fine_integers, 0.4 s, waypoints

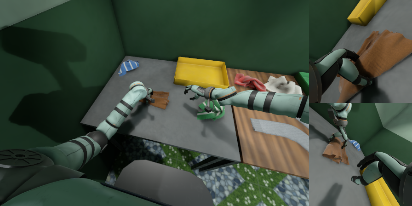R 559 -57 882, 22 31 -93, 53 76 38, 31, tips 13 18 104, 18 61 105, 3 61 105. L 550 178 795, 0 0 -100, -100 7 0, 61, tips 12 -3 104, 18 -77 105, 3 -77 105. Base. Head 14 49. Camera 121 19 1381, 56 16 -81, 25 -97 -3
55853,-5708,88226,8989,28360,5524,3057,1297,1781,10419,1775,6097,10535,325,6099,10544,54978,17841,79507,21379,-22957,-23,6135,1236,-294,10431,1784,-7662,10534,344,-7717,10521,0,0,0,2497,8484

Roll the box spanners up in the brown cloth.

55873,-5701,88216,8990,28362,5522,3060,1308,1757,10421,1765,6147,10498,327,6122,10500,55197,17878,79436,21390,-22972,20,4648,1336,-1212,10426,1780,-7184,10552,342,-7535,10517,-14,0,0,2478,8480
